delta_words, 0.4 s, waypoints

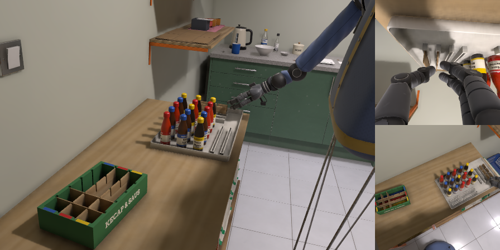R 279 571 1674, -79 58 20, -25 0 -97, 8, tips 0 -16 176, 15 14 178, -15 14 178. Base. Camera 663, 3 39 92, 100 -7 0

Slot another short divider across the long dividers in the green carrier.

R left 26 down 28 away 6 tipaway 0 open 1t500500501i500500500m500500500 B500500500
